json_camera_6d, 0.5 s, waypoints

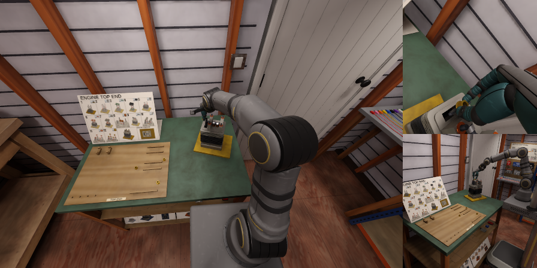R 12 -82 727, -1 66 75, -16 -74 65, 2, tips 13 30 104, 13 51 106, 6 38 53. Base. Camera 746, 0 -65 -76
{"arm": {"position": [0.012, -0.082, 0.727], "rotation": [-0.986, 0.120, -0.112, -0.164, -0.744, 0.648], "gripper": 0.002, "thumb": [0.013, 0.030, 0.104], "index": [0.013, 0.051, 0.106], "middle": [0.006, 0.038, 0.053]}, "base": [0.000, 0.000, 0.000]}

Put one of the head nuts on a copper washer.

{"arm": {"position": [0.110, -0.116, 0.746], "rotation": [-0.999, 0.031, -0.027, -0.041, -0.754, 0.655], "gripper": 0.000, "thumb": [0.014, 0.040, 0.102], "index": [0.015, 0.040, 0.102], "middle": [0.006, 0.038, 0.053]}, "base": [0.000, 0.000, 0.000]}
